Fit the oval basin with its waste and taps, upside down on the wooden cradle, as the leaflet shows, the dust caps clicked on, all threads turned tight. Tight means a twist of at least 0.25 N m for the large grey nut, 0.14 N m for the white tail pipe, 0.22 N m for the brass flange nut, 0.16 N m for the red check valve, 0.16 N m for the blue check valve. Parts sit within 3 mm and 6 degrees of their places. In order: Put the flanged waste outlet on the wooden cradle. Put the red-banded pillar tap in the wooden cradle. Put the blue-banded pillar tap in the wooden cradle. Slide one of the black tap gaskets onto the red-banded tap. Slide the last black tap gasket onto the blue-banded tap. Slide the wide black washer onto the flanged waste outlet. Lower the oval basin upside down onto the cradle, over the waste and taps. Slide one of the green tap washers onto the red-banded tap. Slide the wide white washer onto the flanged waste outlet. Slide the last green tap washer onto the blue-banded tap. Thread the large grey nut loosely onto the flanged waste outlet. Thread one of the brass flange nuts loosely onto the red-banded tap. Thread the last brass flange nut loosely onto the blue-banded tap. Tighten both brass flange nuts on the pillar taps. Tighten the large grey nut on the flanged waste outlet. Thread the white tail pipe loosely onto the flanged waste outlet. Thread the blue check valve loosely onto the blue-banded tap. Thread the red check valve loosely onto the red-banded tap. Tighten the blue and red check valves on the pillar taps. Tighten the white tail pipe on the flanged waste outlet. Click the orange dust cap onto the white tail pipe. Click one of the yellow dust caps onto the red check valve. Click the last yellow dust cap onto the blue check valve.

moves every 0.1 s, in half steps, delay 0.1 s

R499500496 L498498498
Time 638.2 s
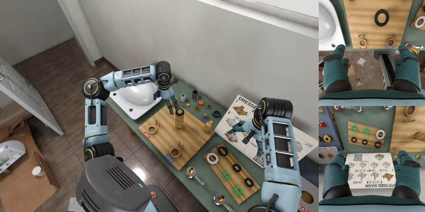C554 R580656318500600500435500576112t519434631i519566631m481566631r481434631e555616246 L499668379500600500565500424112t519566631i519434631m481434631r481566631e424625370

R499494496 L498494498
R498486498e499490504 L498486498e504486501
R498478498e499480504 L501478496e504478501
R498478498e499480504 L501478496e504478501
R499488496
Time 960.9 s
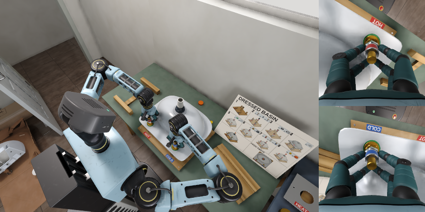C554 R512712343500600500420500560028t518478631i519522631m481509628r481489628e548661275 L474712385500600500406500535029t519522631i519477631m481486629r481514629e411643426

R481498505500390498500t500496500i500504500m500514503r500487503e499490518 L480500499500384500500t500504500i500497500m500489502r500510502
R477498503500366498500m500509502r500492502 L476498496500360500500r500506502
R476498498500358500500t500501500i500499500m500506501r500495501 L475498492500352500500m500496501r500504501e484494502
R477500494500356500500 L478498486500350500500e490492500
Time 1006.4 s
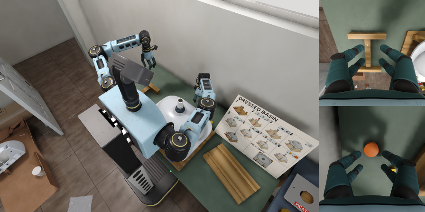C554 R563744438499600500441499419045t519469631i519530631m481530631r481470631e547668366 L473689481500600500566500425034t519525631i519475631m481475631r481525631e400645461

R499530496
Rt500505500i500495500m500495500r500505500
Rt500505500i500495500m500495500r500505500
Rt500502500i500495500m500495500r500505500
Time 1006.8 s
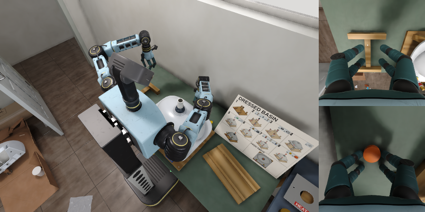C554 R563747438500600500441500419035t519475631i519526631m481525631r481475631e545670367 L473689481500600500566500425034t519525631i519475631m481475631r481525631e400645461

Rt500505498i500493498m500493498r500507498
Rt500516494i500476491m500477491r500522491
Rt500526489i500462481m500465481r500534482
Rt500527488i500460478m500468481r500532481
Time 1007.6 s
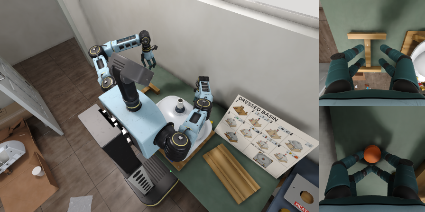C554 R563748438500600500441500419030t519478630i519524631m481505626r481494625e545670367 L473689481500600500566500425034t519525631i519475631m481475631r481525631e400645461

Rt500518494i500471488m500491495r500509495
Rt500516495i500474490m500494497r500506497
R499490496t500513497i500478493m500498499r500502499
R499478496t500512497i500479494m500499500r500501500
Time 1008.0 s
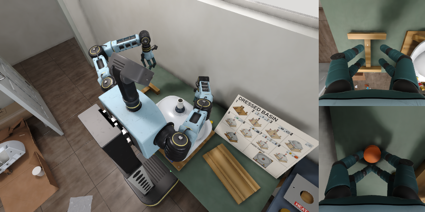C554 R563747438500600500441500419031t519477630i519524631m481506626r481494626e545670366 L473689481500600500566500425034t519525631i519475631m481475631r481525631e400645461

R501466496i500481494m500499500r500501500
R501456496t500511497i500482494m500501500r500499500
R501460496t500510497i500483495m500501500r500499500
R499472496t500510498i500484496m500502501r500498501
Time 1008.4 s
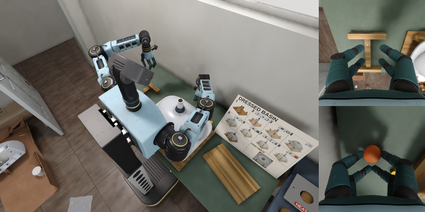C554 R563741438500600500441500419032t519477631i519525631m481507627r481492626e549667365 L473689481500600500566500425034t519525631i519475631m481475631r481525631e400645461

R499488494500500500500t500509498r500498501
hold
R499498496m500501500
Ri500485496m500502501r500498501
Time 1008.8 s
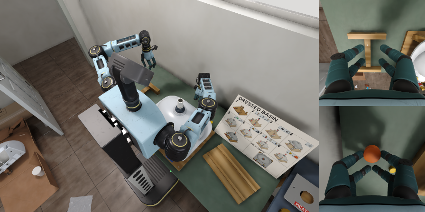C554 R563740438500600500441500419032t519477631i519525631m481509627r481491627e550666364 L473689481500600500566500425034t519525631i519475631m481475631r481525631e400645461

Rt500508498i500486496r500498501 B500499500
Rm500502501 B497491500
B492477500
Rr500499500 B487463500
Rm500501500 B485456500
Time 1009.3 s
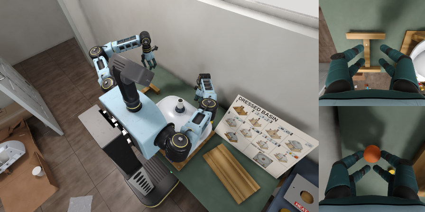C554 R565740433500600499441499419032t519476631i519525631m481510628r481489628e554666355 L475689477500600500566499425034t519525631i519475631m481475631r481525631e404644453

B486458500
B490468500
Rt500509498i500484495m500498499r500502499 B495484500
Rt500510498i500483495
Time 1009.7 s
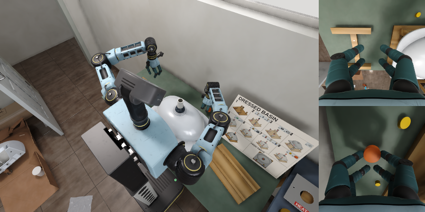C554 R573740415499600501441500419032t519476631i519525631m481511628r481488628e559666343 L483688458500600501566501425034t519525631i519475631m481475631r481525631e410645439

hold
Ri501484495
Rt500509497i501485495
Rt499508498i501486496m500501501r500499501
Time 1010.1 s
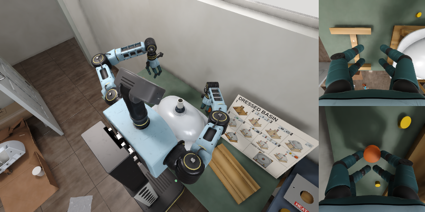C554 R572740417500600500441500419032t519476631i519525631m481509627r481490627e559666343 L482689461500600500566500425034t519525631i519475631m481475631r481525631e409645440

Ri501487496m500502501r500498501
Ri501486496
Ri501486496m500501500
hold
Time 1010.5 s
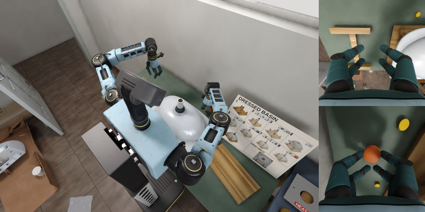C554 R572740417500600500441500419032t518476631i519525631m481511628r481489628e559666343 L483689460500600500566500425034t519525631i519475631m481475631r481525631e409645440

hold
R491478493 L521506485498500502500
R481454489t501509498m500499500r500501500 L542518474495500505500t500496500i500504500m500504500r500496500
R472422484i500485496 L573534459493500509500t500492498i500511497m500511497r500489497
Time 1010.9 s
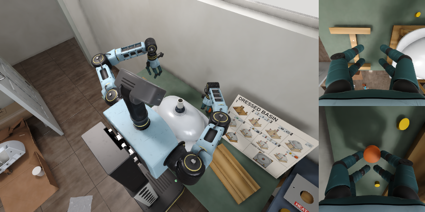C554 R571738416500600500441500419032t518476631i519525631m481511628r481488628e561665342 L484689459500600500566500425034t519525631i519475631m481475631r481525631e412644441

R463400478 L597544446490500513500t500496500i500503500m500503500r500497500
R455378475 L617552435488500514500t500491497i500514496m500514496r500487496
R448366472i500486496m500501500r500499500 L628558429485500516500t500502501i500498501m500497501r500503501e651490521
R442358469t500508498i500487496m500502500r500498500 L635562426485500516500e661500508
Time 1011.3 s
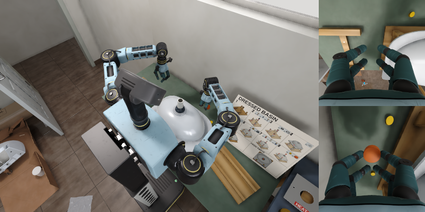C554 R565722414500600501441501419032t519476631i519524631m481510628r481489628e569655336 L500697451491599493566501425016t519517630i519485629m481485629r481515629e432642445

R436358466i500488496 L637564424486500514500i500493502r500506502e667512493
R429360463 L637564422486500514500e672524476
R421364460t499509498i500485496m500499500r500501500 L635568424486500514500
R415368459t499511497i500483495m500496499r500504499 L615586433488500512500
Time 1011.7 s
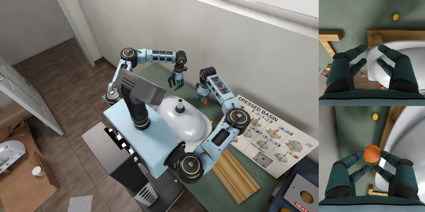C554 R555699409501600501441501419032t519476631i519525631m481512628r481487628e571644333 L522708438481597484566501425026t519521631i519479631m481479631r481521631e460644443

R414370456i500482494m500495498r500505498 L593606445491500509500
R412372456t500511497i500482495 L558616464
R410376456i500483495m500499499r500501499 L531614481498500500500
R400390452t500510498i500485496m500502501r500498501e471432504 L513592492
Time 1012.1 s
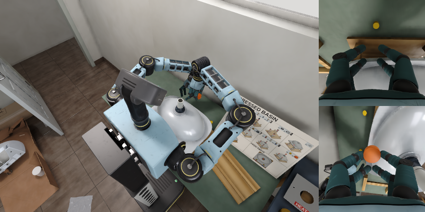C554 R541677402500600501441501419032t518476631i519524631m481508627r481492627e569634332 L537725430475594479566501425026t519521631i519479631m481479631r481521631e477655435

R390410449t500509497m500503501e467430501 L505566497500500498500
R390442449i500486496r500497501e471446502 L500538498
R398472452t500508498m500502501r500498501 L500518498
R423494462t500509498i500484496m500499500r500500501 L500508498
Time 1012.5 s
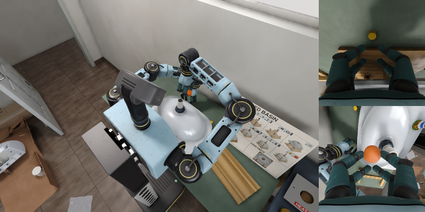C554 R523663394501600501441501419032t518476631i519525631m481510627r481490627e565624332 L538735429475594478566500425026t519521631i519479631m481479631r481521631e479660432

R445504473t500512497i500481494m500496499r500504499
R468506483i500480494m500495498r500505498
R481504489i500482494m500497499r500503498
R491502493t500510497i500484495m500501500r500499500
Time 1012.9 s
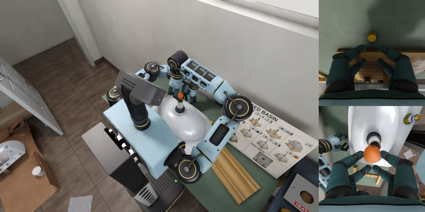C554 R514664390500600500441500419032t518476631i519524631m481507627r481492627e563623333 L539736430476595478566500425026t519521631i519479631m481479631r481521631e479660432

Rt500509498i500486496m500503501r500497501
Rt500508498m500504501r500496501
Ri500487496r500497501
Rt500509498i500486496
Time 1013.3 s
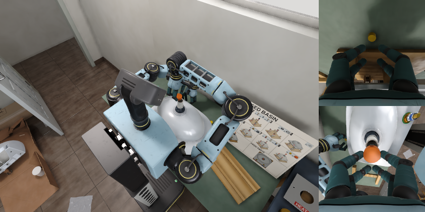C554 R514664390500600500441500419032t518476631i519524631m481510627r481490627e563624334 L539736430476595479566500425026t519521631i519479631m481479631r481521631e479660432

Rt500511497i500483495m500498499r500502499
Rt500512497i500482495m500496499r500504499
hold
hold
Rt500510497i499483495m500501500r500499500
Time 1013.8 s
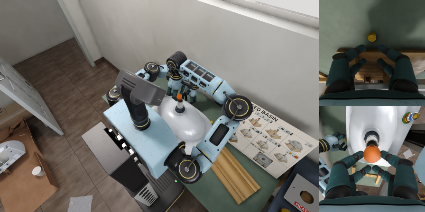C554 R514664390500600500441500419032t518477631i519525631m481507627r481492627e563624334 L539736430476595479566500425026t519521631i519479631m481479631r481521631e479660432

Rt500508498i499486496m500504501r500496501 L498500498502500498500
R503502494t500507499i499488497m500505502r500495502 L496508497512500488500
R507504491i499488497m500505502 L495518495522500477500
R512504488t500508498i499486496m500501501r500499501 L495534495522500475500
R512506486i499486496 L495548493515500480500
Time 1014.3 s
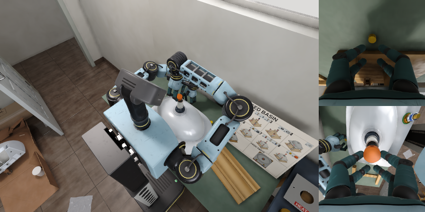C554 R515665389500600500441500419032t518476632i519525631m481512628r481488628e564624333 L538738430483598486566501425026t519521631i519479631m481479631r481521631e475659436

R510508489i499487497 L497548495508500489500
R507512493i499488497m500501500r500499500 L498542498t500494500i500505500m500505500r500495500
R503514496t500507498i499488497
R498514498500504500500t500509497i499484495m500498499r500502499 Lt500494500i500505500r500495500
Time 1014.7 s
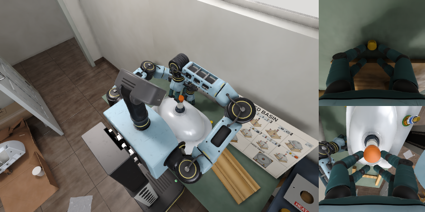C554 R516666388500600500441500419032t518476631i519525631m481512628r481488629e566625331 L538746429489599491566500425022t519519631i519481631m481481631r481519631e474662436

R500510500500520500500t500518493i499471488m500485492r500515492 L498502498t500495498i500507498m500506498r500494498
R502508500500538500500t500528488i499458477m500472483r500528483 Lt500487494i500520491m500518492r500482492
R506506503500552500500t500529486i499456474m500474482r500526482 Lt500481491i500529485m500527486r500474486
R506506503500554500500t500530486i499455473m500476484r500524484 Lt500485493i500526487m500519490r500481490
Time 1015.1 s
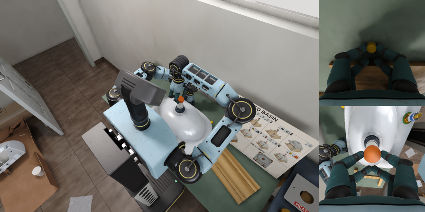C554 R516668388500600500431500428030t518478631i519524631m481505625r481495625e566625331 L538747429489599491566500425015t519514630i519484631m481493627r481507627e474662436

R504504501500540500500i499455473 Li500524489m500512494r500488494
Ri499455473 Lt499487495i500522490m500510495r500490495
Lt499488495i500521491m500509496r500491496
Lt500489496m500508497r500492497
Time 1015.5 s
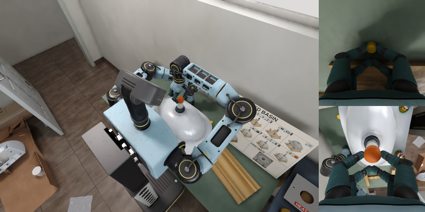C554 R517669389500600500417500444030t518478630i519524631m481505625r481495625e566624331 L538747429489599491566500425014t519514630i519484631m481494627r481506627e474662436

Li500520492m500507497
Li500519492r500493497
Lt500490496i500518493m500506497r500494497
Rt501529487i499455473m500477484 Lt500491497i500517494m500505498r500495498
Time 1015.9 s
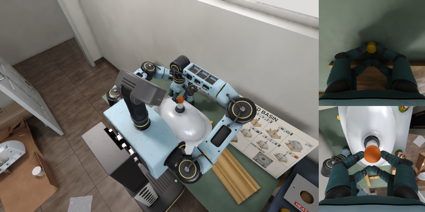C554 R517669389500600500417500444030t518478630i519524631m481504625r481495625e566624331 L538747429489599491566500425015t519514630i519484631m481494627r481506627e474662436

R498500500i499455473 Li500516494m500504498r500496498
Ri499455473
Ri499455473 Lt500492497i500515494m500503498r500497498
Ri499455473 Li500514495m500502499r500497499
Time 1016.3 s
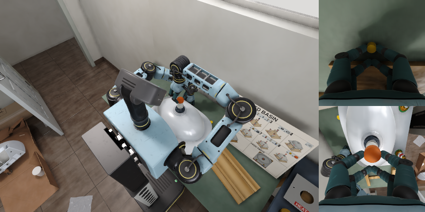C554 R517669389500600500417500444030t519478630i519524631m481505625r481495625e566624331 L538747429489599491566500425015t519515631i519484631m481494627r481506628e474662436

Ri499455473 Li500513495r500498499
Lt500492498
Li500514495
R499502496
R499510496
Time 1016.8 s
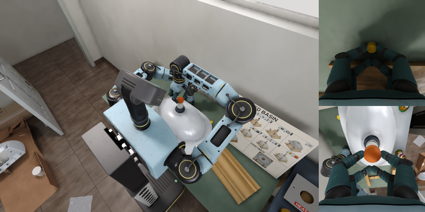C554 R517669389500600500417500444030t519478630i519524631m481505625r481495625e566624331 L538747429489599491566500425015t519515631i519484631m481493627r481507628e474662436

R498516498 Lt500494498i500511496m500501500r500499500
R498518498 Li500510496m500499500r500501500
R498516498i499455472 Lt500495499i500509497m500498501
R498514498 Lr500502501
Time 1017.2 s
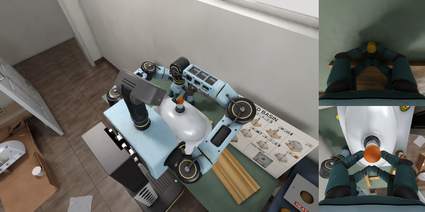C554 R517671389500600500417500444030t519478630i519524631m481505625r481495625e566625331 L538747429489599491566500425016t519515631i519483631m481492628r481507628e474662436

R498514498
Lt500496499i500508498m500499501
Li500507498m500498501r500502501
Lt500497499i500506498m500497501r500503501
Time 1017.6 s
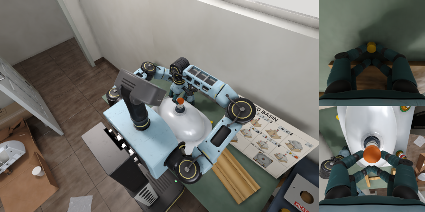C554 R517672389500600500417500444030t519478630i519523631m481505625r481495625e566625331 L538747429489599491566500425016t519515631i519483631m481491629r481509629e474662436

Lt500498499i500505498m500496501r500504501
Lt500499499i500504499m500496501r500504501
R498510498 Lt500498499i500505498m500498500r500502500
R498504498 Lt500495499i500510497m500503499r500497499
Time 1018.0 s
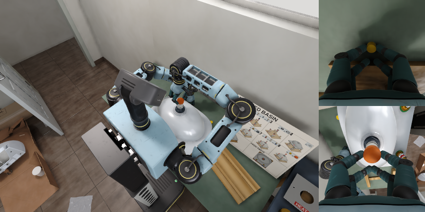C554 R517672389500600499417500444030t519478630i519524631m481505625r481495625e566625331 L538747429489599491566500425017t519516631i519483631m481487630r481513630e474662436

R498500498 Lt500492497i500515494m500509496r500491496
R498496498 Lt500488495i500519492m500513494r500487494
R498492498 Lt500489496i500517493m500509496r500490496
Lt500491497i500516494m500505499r500495499
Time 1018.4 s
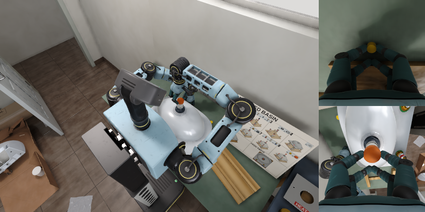C554 R517671389500600499417500444030t519478630i519524631m481505625r481495625e566625331 L538747429489599491566500425015t519515631i519484631m481494627r481506627e474662436

Li500515494m500503499r500497499
Lt500492497i500514495
Lt500493497i500513495m500502499r500499499
Lt500494498i500512496m500501500
Li500511496m500500499r500500499
Rt500516495i500475490m500488493r500513493 Lt500493498i500512496m500501500r500498500
Rt500501500i500501500m500501500r500501500 Li500513495m500502499r500498499
Rt500498500i500502500m500502500r500498500 Lt500492497i500514495m500503499r500497499
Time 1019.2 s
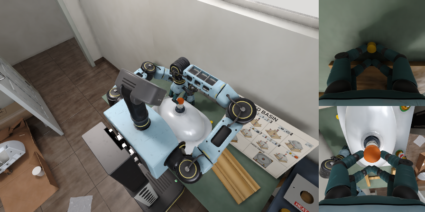C554 R517671389500600500417500444031t520477631i519524631m481505626r481494626e566625331 L538747429489599491566500425015t519515631i519484631m481493628r481507628e474662436

Rt500496500i500504500m500504500r500496500 Li500513495
Rt500492499i500507499m500515502r500485502 Lm500502499r500498499
R498498498t499491500i500508500m500518504r500482504
Rt499496500i500503500m500517504r500483504
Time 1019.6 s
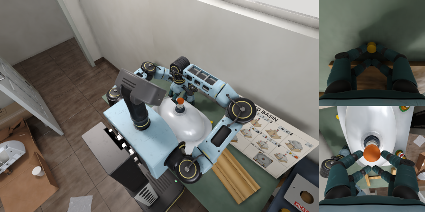C554 R517670389500600500417500444043t519471631i519530631m481514627r481486627e566625331 L538747429489599491566500425015t519515631i519484631m481493628r481507628e474662436

Rt499500501i500499501m500512503r500488503
R500488498t500502500i500498500
R502466498500502500500m500504501r500496501
R526450500500508500500t500505500i500495500m500496501r500504501
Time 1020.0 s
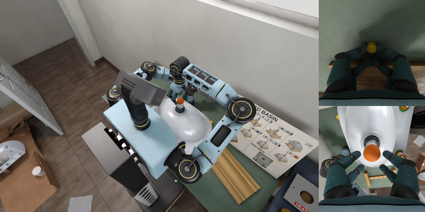C554 R517669389500600500417500444046t519469631i519531631m481528631r481472631e566624331 L538747429489599491566500425015t519515631i519484631m481493628r481507628e474662436

R562450505500520500500i500495500m500496500r500505500
R599474511500530500500t500505500i500495500m500495500r500505500
R625510515500538498500t500505500i500495500m500497500r500503500
R629552514500540498500t500504499i500495499m500494499r500506499
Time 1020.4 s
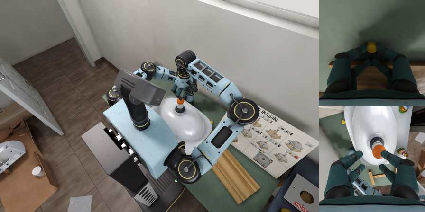C554 R528663391499600500411499454036t519474631i519526631m481525631r481476631e569623326 L538747429489599491566500425015t519515631i519484631m481493628r481507628e474662436

R622588513500538498500t500511497i500483495m500483495r500518494
R610614511500534498500t500503500i500495499m500495499r500506499
R601626511500532498500t500498501i500502501m500504501r500496501
R599630511502530498500
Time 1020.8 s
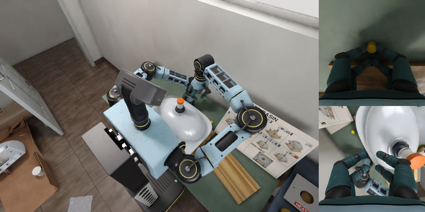C554 R548677393499600500403499474019t519481630i519516629m481515629r481486629e575632322 L538747429489599491566500425015t519515631i519484631m481493628r481507628e474662436

R597630511502530498500
R594634510502530498500
R590636510500528498500
R580642508500524498500
